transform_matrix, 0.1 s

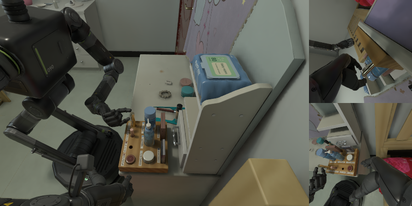R 446 -351 164, -41 67 -62, 87 7 -49, 96, tips 15 -12 123, 21 106 124, 4 106 125, -13 107 122, -28 104 102. L 406 -85 111, 92 15 36, -17 99 2, 17, tips 15 -24 124, 15 -70 126, 7 -43 74, -10 -40 66, -21 -39 60. Base. Camera 608 -510 639, -14 69 -71, 98 20 0
right matrix: 0.285 0.868 -0.407 0.446 0.737 0.073 0.672 -0.351 0.613 -0.491 -0.619 0.164; gripper: 0.096; thumb: 0.015 -0.012 0.123; index: 0.021 0.106 0.124; middle: 0.004 0.106 0.125; ring: -0.013 0.107 0.122; little: -0.028 0.104 0.102
left matrix: 0.349 -0.170 0.922 0.406 0.075 0.985 0.153 -0.085 -0.934 0.016 0.356 0.111; gripper: 0.017; thumb: 0.015 -0.024 0.124; index: 0.015 -0.070 0.126; middle: 0.007 -0.043 0.074; ring: -0.010 -0.040 0.066; little: -0.021 -0.039 0.060
base: 0.000 0.000 0.000

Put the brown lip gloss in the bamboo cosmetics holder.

right matrix: 0.285 0.868 -0.408 0.446 0.737 0.073 0.672 -0.351 0.613 -0.492 -0.619 0.164
left matrix: 0.194 -0.152 0.969 0.400 0.055 0.988 0.144 -0.070 -0.979 0.025 0.200 0.130; index: 0.015 -0.069 0.126; middle: 0.007 -0.043 0.073; little: -0.021 -0.039 0.059
